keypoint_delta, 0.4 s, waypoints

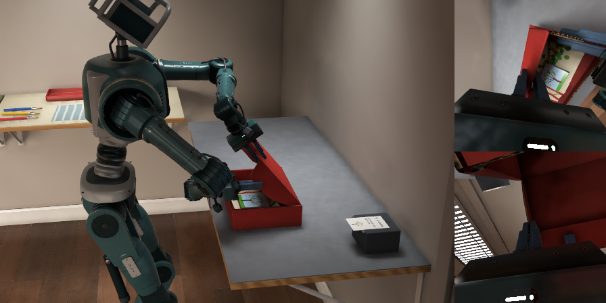R 96 838 1779, 99 -1 16, -16 1 99, 2. L 105 778 1859, 55 83 8, -82 55 -12, 14. Base. Camera 996, 0 38 93, 100 1 0

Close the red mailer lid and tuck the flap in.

R500500500502500487498500513 L500502500504498501496502499 B500500500
